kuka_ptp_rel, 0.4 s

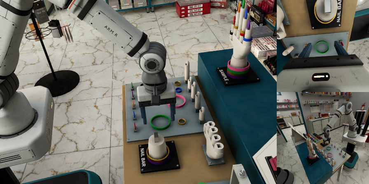R joints 19 31 105 0 44 80, 552 -170 65, 0 0 -100, -99 15 0, 78. Torso joints 421. Camera 430 -781 649, 9 79 -60, 97 -20 -12

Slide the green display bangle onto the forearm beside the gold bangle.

PTP_REL {A1 -4.06, A2 3.09, A3 0.53, A4 0.00, A5 -3.63, A6 4.06}
